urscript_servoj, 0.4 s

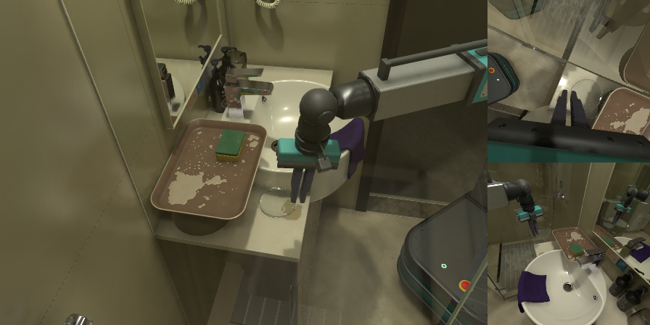R joints 13 94 194 -2 -86 -73, 777 -178 150, 12 -7 -99, 86 -50 14, 9. Torso joints 648. Camera 1175 358 970, -31 -62 -72, -85 52 -8
servoj([0.2271, 1.6364, 0.194, -0.0374, -1.5033, -1.2704])
rq_move(237)
set_torso([0.648])

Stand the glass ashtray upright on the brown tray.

servoj([0.2267, 1.6557, 0.194, -0.0386, -1.5197, -1.2707])
rq_move(255)
